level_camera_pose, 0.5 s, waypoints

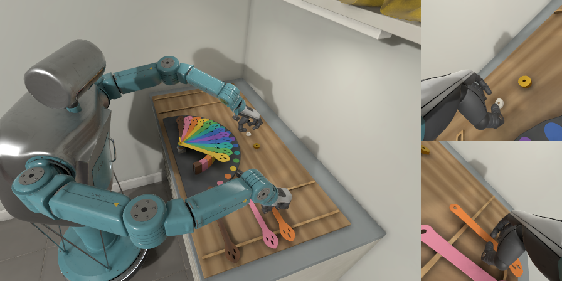R 215 695 429, 0 100 0, 95 0 32, 6, tips 18 31 106, 18 61 108, 7 44 70. L 178 680 822, 0 100 0, -95 0 -32, 16, tips 18 -25 106, 17 -69 108, 6 -43 74. Base. Camera 719, 1 67 74, 100 -1 0
R554674357500600500595500532006t500500500i500500500m500500500 L544670456500600500405500468016t500500500i500500500m500500500 B500500500

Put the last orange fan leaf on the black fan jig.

R541657369500600500590500544004t500502500i501497498
